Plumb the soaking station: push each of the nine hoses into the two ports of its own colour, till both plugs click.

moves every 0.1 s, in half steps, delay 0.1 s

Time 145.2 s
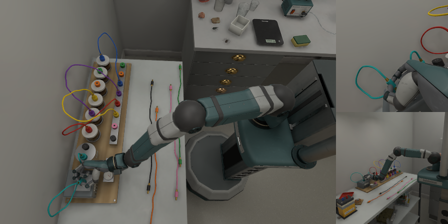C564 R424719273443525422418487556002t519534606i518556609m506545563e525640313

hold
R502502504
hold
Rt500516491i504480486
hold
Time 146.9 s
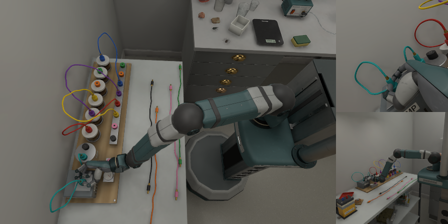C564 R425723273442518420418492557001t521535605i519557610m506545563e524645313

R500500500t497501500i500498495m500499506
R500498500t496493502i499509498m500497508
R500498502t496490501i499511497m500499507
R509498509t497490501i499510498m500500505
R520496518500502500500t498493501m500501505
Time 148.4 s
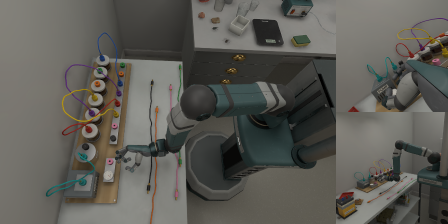C564 R468719290441525423420493559016t517525607i517569608m506544575e529623316

R574534481542482467500
R563546470544476466500
R550550464544474466500
R542548463542472467500
R530542466541470469500
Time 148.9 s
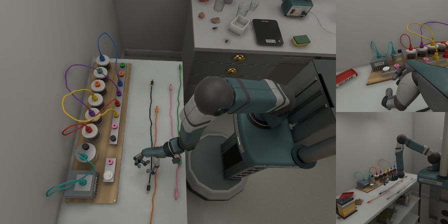C564 R488729287466565432410497543016t517525607i517569608m506544575e536610314

R520538469541470469500
R511534473529476476500
R507530475516484486500
R504522483507492493500
hold
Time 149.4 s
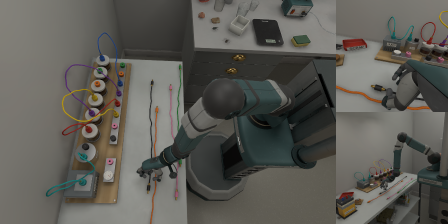C564 R494740280496586450403509523016t517525607i517569608m506544575e540607309

R500502498
R500500500500500500500
R500500498
R496506486500498500500
R492516469500494500500
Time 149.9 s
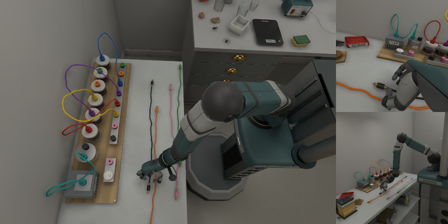C564 R494741279498587451403510522016t517525607i517569608m506544575e540608309

R490528465500494500500
R493534473500496500500
R496532486500498500500
R499526494
R500514498
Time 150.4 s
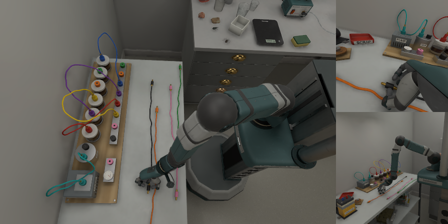C564 R493748273500587451402510518016t517525607i517569608m506544575e537615304

R500506500
hold
hold
Rt500503500i500497501
Rt500504500i500496501
Rt500504500
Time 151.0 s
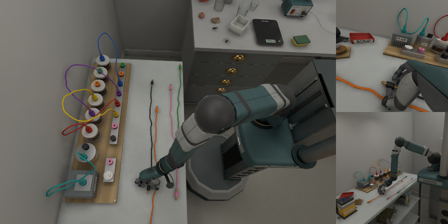C564 R492749272500587451402509517015t517526607i518567607m506544575e537616304

Rt500503500i500496501
Rt500503500i500496501
Ri500495501
Rt500503499i500495500
Rt500503500i500495500
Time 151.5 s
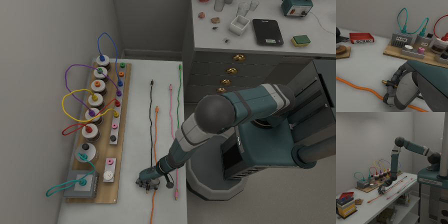C564 R492750272500587451402509518006t517531607i518561608m506544575e537616304

Rt500499499i500499499
Rt501505497i501494497m500500498
Rt501512493i502489493m500500497
Rt502515492i503487492m500500497
Rm500500497
